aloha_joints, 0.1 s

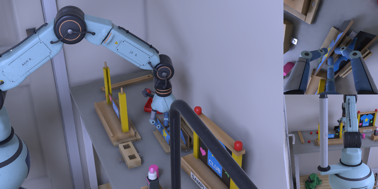R joints 13 39 80 3 51 -15, 553 -129 61, 1 0 -100, 100 1 1, 21, tips 0 -18 147, 17 10 146, -16 9 147. Torso joints 220. Base. Camera 58 -1476 1100, 25 81 -53, 95 -32 -5
[0.221, 0.688, 1.389, 0.050, 0.889, -0.262, 0.15, 0.000, -0.018, 0.147, 0.017, 0.010, 0.146, -0.016, 0.009, 0.147, 0.220, 0.000, 0.000, 0.000]

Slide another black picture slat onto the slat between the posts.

[0.221, 0.697, 1.392, 0.051, 0.875, -0.262, 0.09, 0.000, -0.013, 0.147, 0.013, 0.008, 0.146, -0.011, 0.006, 0.147, 0.220, 0.000, 0.000, 0.000]
